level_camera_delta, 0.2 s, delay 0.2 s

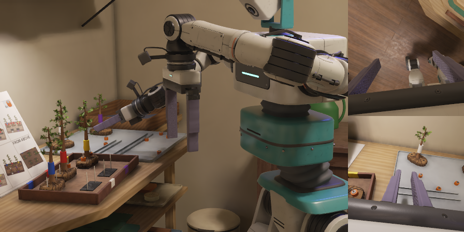R -274 453 2022, -83 46 31, 35 0 94, 25. L 12 327 1318, 0 100 0, -33 0 94, 128. Base. Camera 559, 0 20 98, 100 2 0

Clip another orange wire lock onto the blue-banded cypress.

R450510577501516503500 L500500500 B500500500
